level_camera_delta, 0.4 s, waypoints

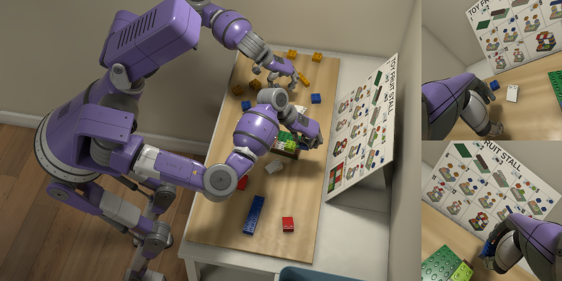R 222 1386 1065, 1 100 1, 98 -1 -22, 25, tips 15 26 124, 24 67 125, 5 67 125, -10 42 56. L 171 1408 1322, 0 100 -2, -99 0 -14, 46, tips 15 -16 125, 23 -77 125, 6 -77 125, -10 -41 65. Base. Camera 1498, -4 79 62, 100 5 0

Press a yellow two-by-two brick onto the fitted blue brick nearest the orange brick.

R501535578500515499485t504533487i498483495m500483493r500500501 L528504613501448500499t500499500i500500500m500500500r500500500 B500500500
